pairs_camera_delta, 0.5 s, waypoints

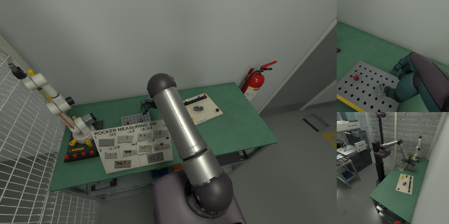R -184 -8 1018, -46 67 59, -37 -75 56, 20, tips 15 22 124, 15 71 125, 6 43 75, -10 40 66, -21 39 60. Base. Head -11 53. Camera 927, 0 -60 -80

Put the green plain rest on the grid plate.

position x=+160 y=-45 z=+34 rotation rx=+0.3 ry=+25.4 rz=+23.4 grip=-1 thumb thumb_x=+0 thumb_y=+0 thumb_z=+0 index index_x=+0 index_y=+0 index_z=+0 middle middle_x=+0 middle_y=+0 middle_z=+0 ring ring_x=+0 ring_y=+0 ring_z=-1 little little_x=+0 little_y=+0 little_z=+0
